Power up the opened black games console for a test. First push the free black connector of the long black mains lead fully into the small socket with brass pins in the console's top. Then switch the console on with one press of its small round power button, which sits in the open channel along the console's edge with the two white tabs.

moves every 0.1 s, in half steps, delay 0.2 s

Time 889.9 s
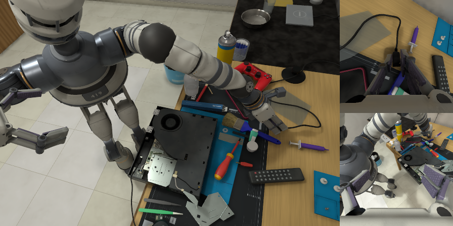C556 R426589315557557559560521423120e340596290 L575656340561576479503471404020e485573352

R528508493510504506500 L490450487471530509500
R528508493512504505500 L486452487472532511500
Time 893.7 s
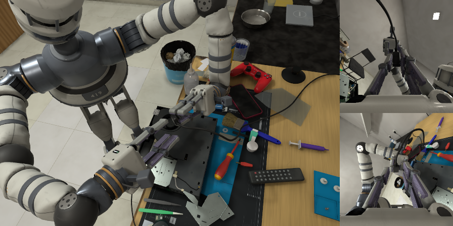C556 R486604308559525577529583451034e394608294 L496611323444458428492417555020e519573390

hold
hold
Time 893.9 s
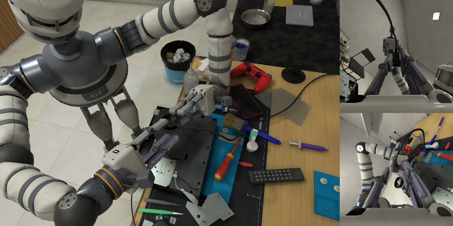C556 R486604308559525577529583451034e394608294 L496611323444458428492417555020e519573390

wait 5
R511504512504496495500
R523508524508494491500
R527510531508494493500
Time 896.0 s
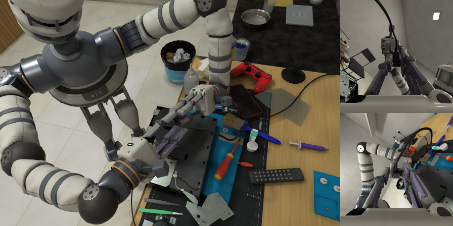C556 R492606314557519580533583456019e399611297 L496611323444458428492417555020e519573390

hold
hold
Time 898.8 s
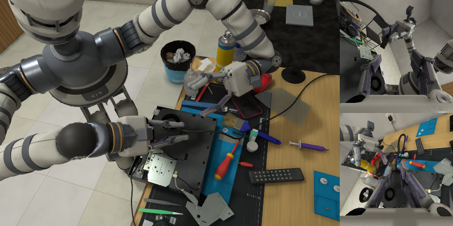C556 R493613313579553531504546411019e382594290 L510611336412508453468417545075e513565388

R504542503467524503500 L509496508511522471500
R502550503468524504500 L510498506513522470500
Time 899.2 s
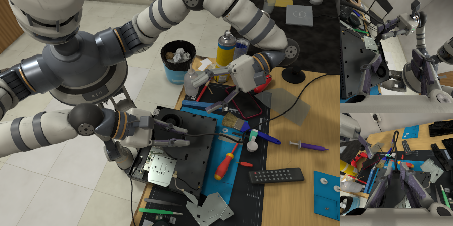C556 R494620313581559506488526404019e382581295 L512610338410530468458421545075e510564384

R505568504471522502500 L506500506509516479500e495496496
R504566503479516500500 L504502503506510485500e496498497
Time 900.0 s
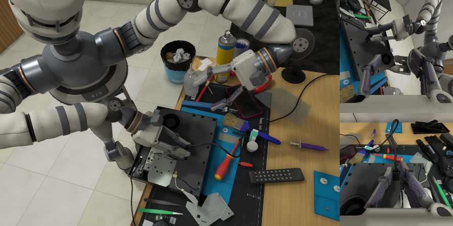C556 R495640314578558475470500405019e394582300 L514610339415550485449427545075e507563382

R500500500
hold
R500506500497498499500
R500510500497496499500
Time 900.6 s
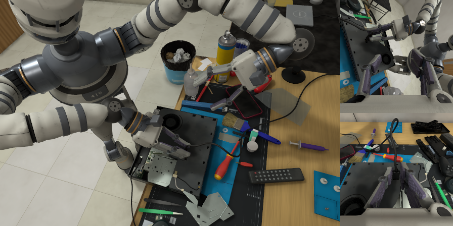C556 R495641314578558475470499405019e394583300 L514610339415550485449427545075e508563382

R499512498
R500508500
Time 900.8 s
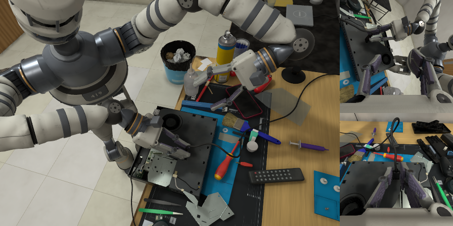C556 R495642314578558476471499404019e394584299 L514610339415550485449427545075e508563382

R500506500
R501504502
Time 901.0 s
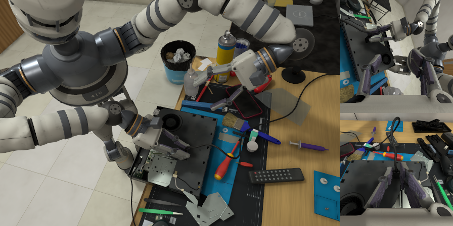C556 R495643313578558476471499404019e394584299 L514610339415550485449427545075e508563382

R501504502
R502506503
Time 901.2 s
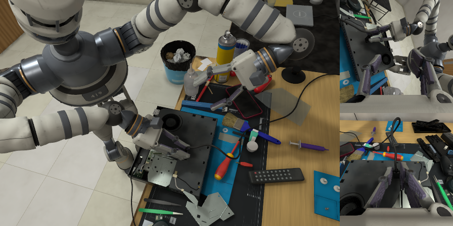C556 R495643314578557476471499404019e394585299 L514609339415550485449427545075e508563382

R502506503500498500500
hold
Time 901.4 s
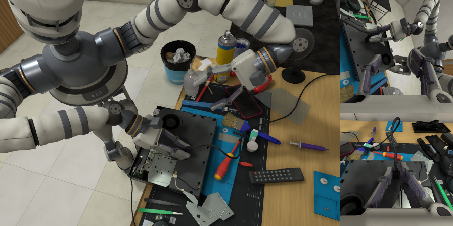C556 R495643314578557476471499404019e394585299 L514610339415550485449427545075e508563382

R502508503
R501510502
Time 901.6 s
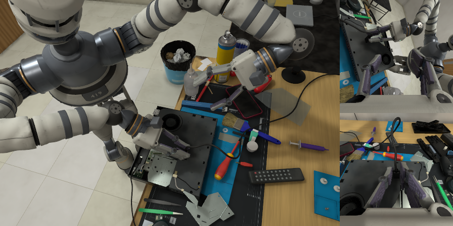C556 R495643314579557475472498404019e394585299 L514610339415550485449427545075e508563382

R500514500
R500518500
R502522499
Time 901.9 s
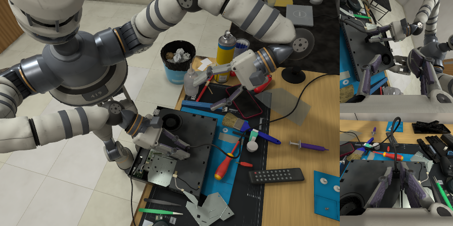C556 R495643314579557475472498404019e394585299 L514609339415550485449427545075e508563382

R502528499
R502532499
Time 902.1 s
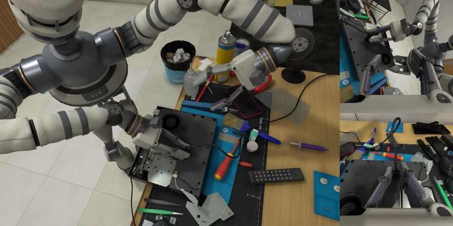C556 R495643314579556475472498404019e394586298 L514609340415550485449427545075e508563382

R502502499500500500500
hold
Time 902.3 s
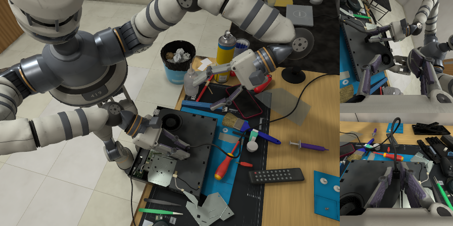C556 R495643314580555476472498404019e394587298 L514609340415550485449427545075e508563382

hold
hold
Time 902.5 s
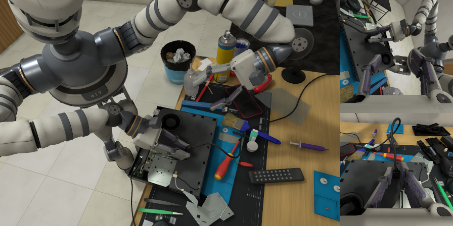C556 R495643314581554475472498404019e394587298 L514610340415550485449427545075e508563381

L500500500
hold
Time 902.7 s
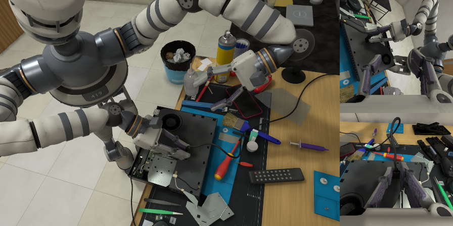C556 R495643314580555476472498404019e394587298 L514610339415550485449427545075e508563382

hold
R501498497
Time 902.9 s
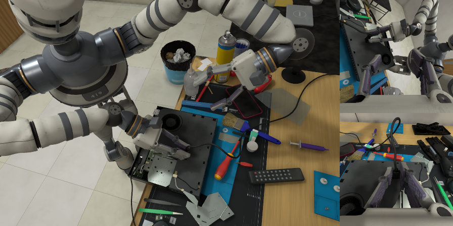C556 R495643314580555476472498404019e394587298 L514610339415550485449427545075e508563382

R501496497
hold
hold
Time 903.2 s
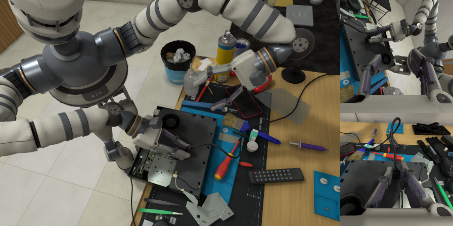C556 R495643314580555476472498404019e394586298 L514610339415550485449427545075e508563382

hold
hold
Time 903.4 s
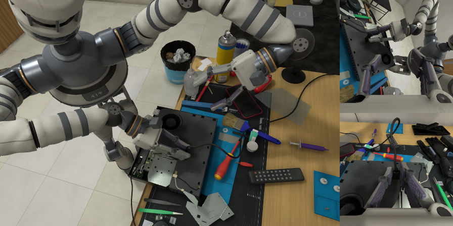C556 R495643313580555476472498404019e394586298 L514610339415550485449427545075e508563382

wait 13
R499498503503500498500
R499496503506500499500
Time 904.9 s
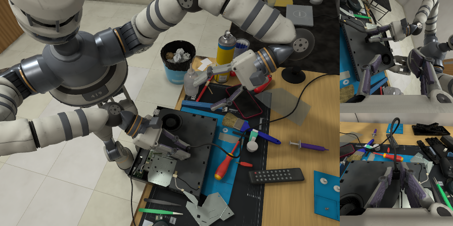C556 R495643314580555476472498404019e394586298 L514610339415550485449427545075e508563382

R499498503
R500502500
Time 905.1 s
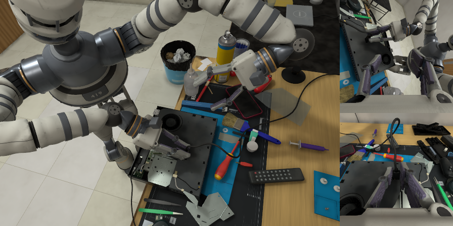C556 R495643314580555476472499404019e394586298 L514610339415550485449427545075e508563382

hold
hold
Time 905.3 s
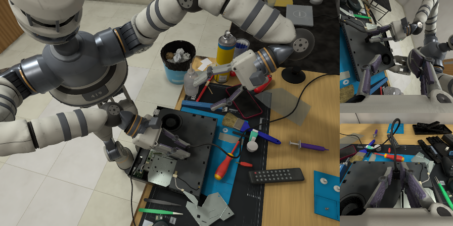C556 R495642314580555477472501404019e393586298 L514610339415550485449427545075e508563382

hold
hold
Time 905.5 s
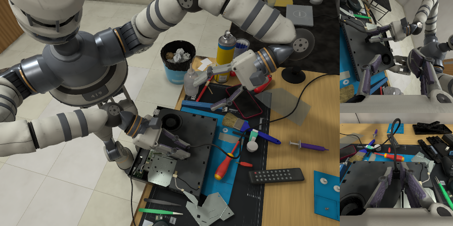C556 R495643314580555477472501404019e393587298 L514610339415550485449427545075e508563382

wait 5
R499502498
R499504498
hold
R500504500
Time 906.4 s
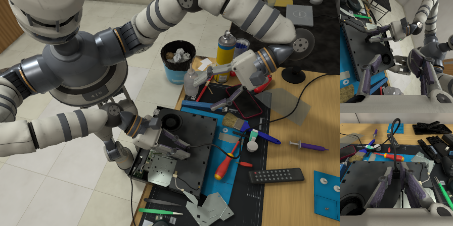C556 R495643314580555477472501404019e393587297 L514610339415550485449427545075e508563382

R500506500
hold
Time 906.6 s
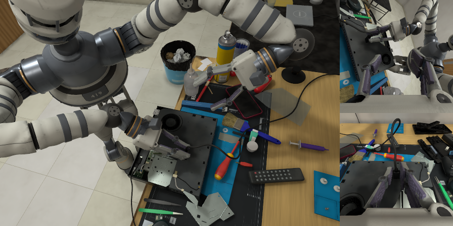C556 R495643314580555477472501404019e393587297 L514610339415550485449427545075e508563382

hold
R500504500500500500500
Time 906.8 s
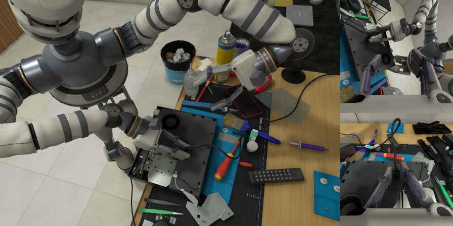C556 R495643314580555477472501404019e393587297 L514610339415550485449427545075e508563382

hold
R501506502
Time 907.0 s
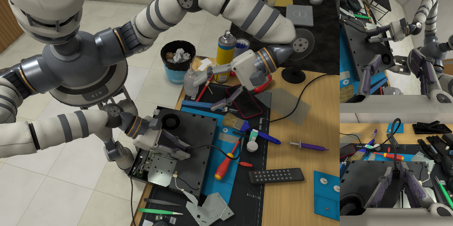C556 R495644314581555477472501404019e393588297 L514610339415550485449427545075e508563382

R501508502
R500512500
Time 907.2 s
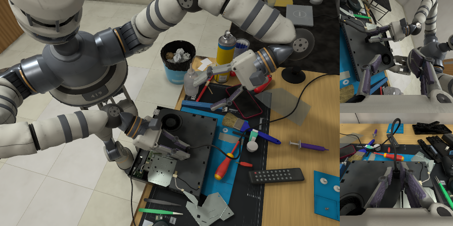C556 R495644314581554477472501404019e393588297 L514610339415550485449427545075e508563382

R500516500
R500520500
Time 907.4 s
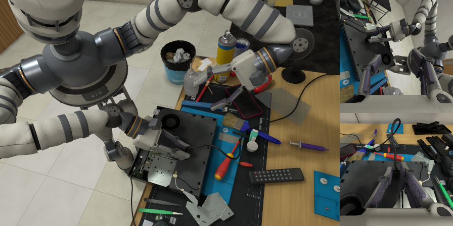C556 R495644314581554476472500404019e394588297 L514610339415550485449427545075e508563382

R500524500
R500526500
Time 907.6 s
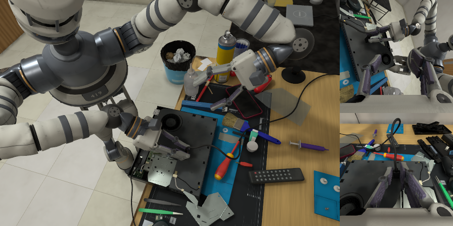C556 R495644314581554476472500404019e393589297 L514610340415550485449427545075e508563382

R503528501
R501526502
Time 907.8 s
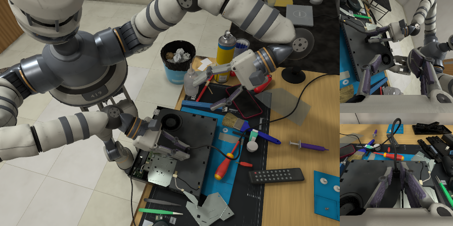C556 R495645314581553476472501404019e393590297 L514610340415550485449427545075e508563382

R501532502
R502502499502500503500
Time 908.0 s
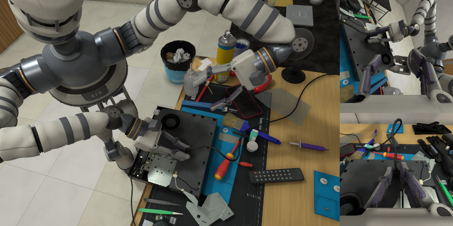C556 R495646314582552476472500404019e394591296 L514609340415550485449427545075e508563382

hold
hold
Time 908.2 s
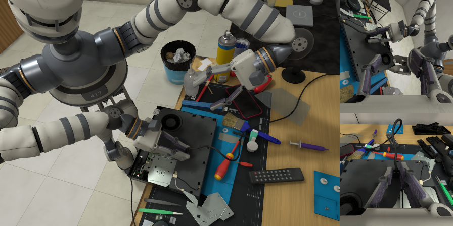C556 R495646314582552476472500404019e394591296 L514610340415550485449427545075e508563381

hold
hold
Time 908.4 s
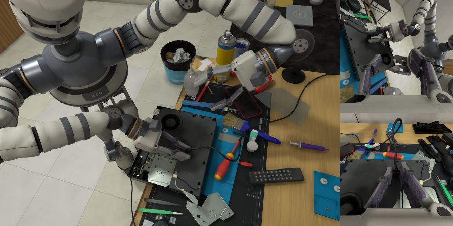C556 R495646314581554476472500404019e394590297 L514610339415550485449427545075e508563381

hold
R500498500503500501500
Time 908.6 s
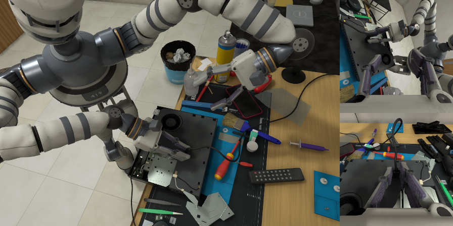C556 R495646314581554476472500404019e394590297 L514610339415550485449427545075e508563382

R500496500
R500496500501500502500
hold
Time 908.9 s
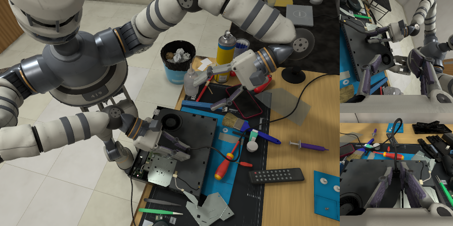C556 R495646314581554477472501404019e394590297 L514610339415550485449427545075e508563382

hold
hold
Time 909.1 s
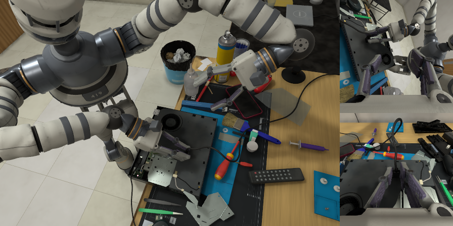C556 R495646314580555477472501404019e394589297 L514610339415550485449427545075e508563382

hold
hold
R498496501500500500517
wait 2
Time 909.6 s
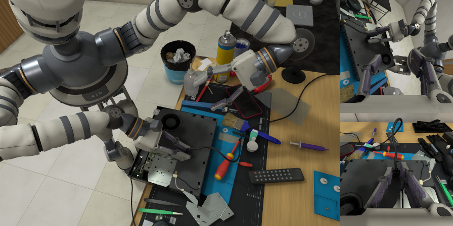C556 R495645314580555477472501404019e394589297 L514610339415550485449427545075e508563382

hold
hold
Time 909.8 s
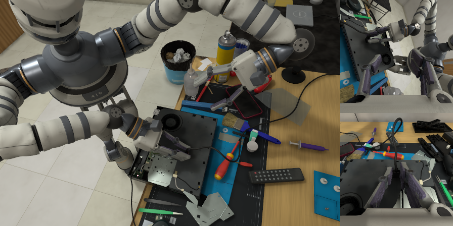C556 R495645314580555477472500404019e394589297 L514610339415550485449427545075e508563382

R500504500
R500502500
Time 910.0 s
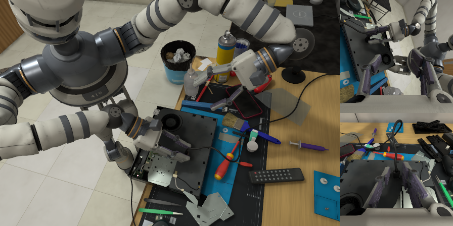C556 R495645314580555477472500404036e394588297 L514609339415550485449427545075e508563382

R492498502
R484490504
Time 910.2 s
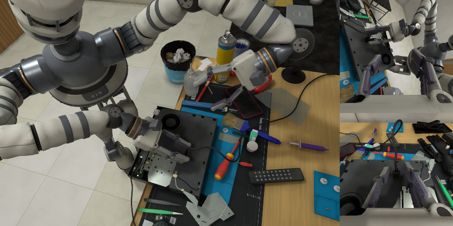C556 R495645314580555477472500404036e394589297 L514610339415550485449427545075e508563382

R473482509
R463474512
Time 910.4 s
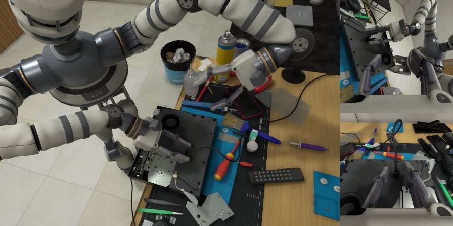C556 R495645314580555477472501404036e393588297 L514610339415550485449427545075e508563382

R453472518501500502500
R447472523502500503464
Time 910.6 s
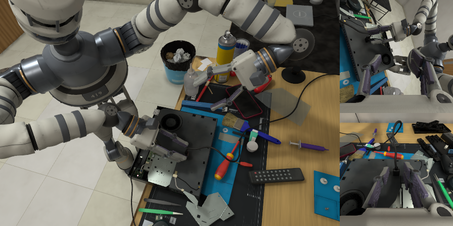C556 R491642315580555477472501404036e390586296 L514610339415550485449427545075e508563382

R442480531502500508500
R437484540503502510500
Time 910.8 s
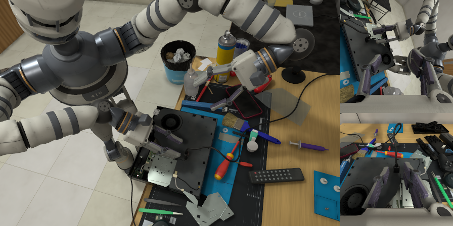C556 R488640316580555477472501404036e388584296 L514610339415550485449427545075e508563382

R435494548501502511500
R434506551501502511500
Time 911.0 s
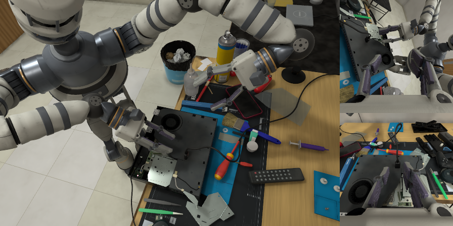C556 R480637320579557477472501404036e383579296 L514610339415550485449427545075e508563382

R441524549501500511500
R449538545503500510500
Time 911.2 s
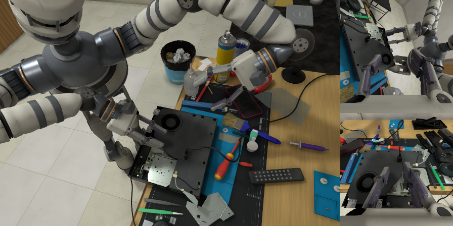C556 R475637324577559477471501404030e383578297 L514610339415550485449427545075e508563382

R468544532503500510500
R482538517502502508500
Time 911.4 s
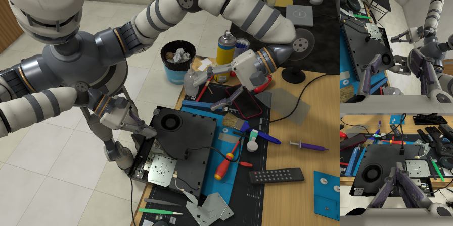C556 R469638329575562477471500404000e382577297 L514610339415550485449427545075e508563382

R495524507
hold
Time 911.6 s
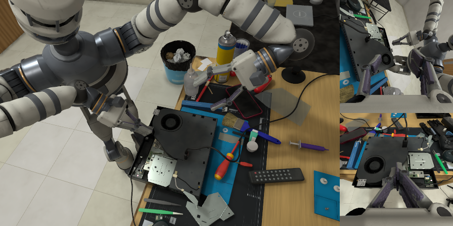C556 R465644333573564478470500404000e385579297 L514610339415550485449427545075e508563382

R500502500
hold
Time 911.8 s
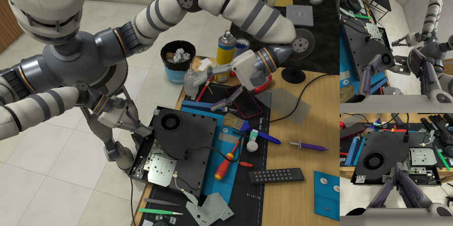C556 R465645333572565477470500405000e386579297 L514610339415550485449427545075e508563382

hold
R500514500
R502526499
